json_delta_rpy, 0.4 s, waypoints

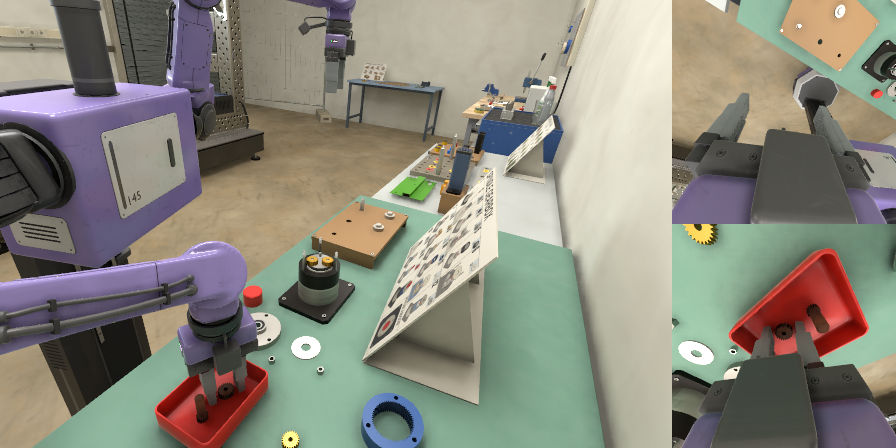R 365 -234 17, 0 0 -100, -73 -69 0, 32. L 392 436 384, 0 0 -100, 0 -100 0, 94. Base. Camera 562 -557 488, -12 88 -46, 98 17 7

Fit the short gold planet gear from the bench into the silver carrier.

{"right": {"position": {"x": 0.2, "y": -0.1, "z": 32.7}}, "left": {"position": {"x": 0.0, "y": 0.2, "z": 0.0}}, "base": {"forward": 0.1, "left": 0.0, "turn_left": 0.0}}
